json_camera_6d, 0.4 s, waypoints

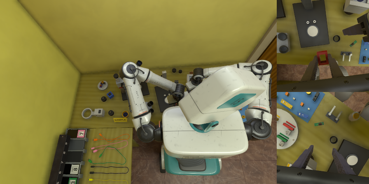R 404 6 1200, 16 45 88, -90 43 -6, 68. L 274 97 1130, 19 42 89, 97 -24 -9, 35. Base. Camera 1240, -16 -45 -88
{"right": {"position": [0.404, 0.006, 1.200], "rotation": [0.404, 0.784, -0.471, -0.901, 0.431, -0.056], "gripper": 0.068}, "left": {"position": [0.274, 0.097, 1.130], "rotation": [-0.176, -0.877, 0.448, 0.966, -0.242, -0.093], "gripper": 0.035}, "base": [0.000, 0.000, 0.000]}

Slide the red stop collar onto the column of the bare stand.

{"right": {"position": [0.404, 0.006, 1.200], "rotation": [0.404, 0.784, -0.471, -0.901, 0.431, -0.055], "gripper": 0.068}, "left": {"position": [0.234, 0.023, 1.118], "rotation": [-0.578, -0.676, 0.457, 0.789, -0.605, 0.102], "gripper": 0.001}, "base": [0.000, 0.000, 0.000]}
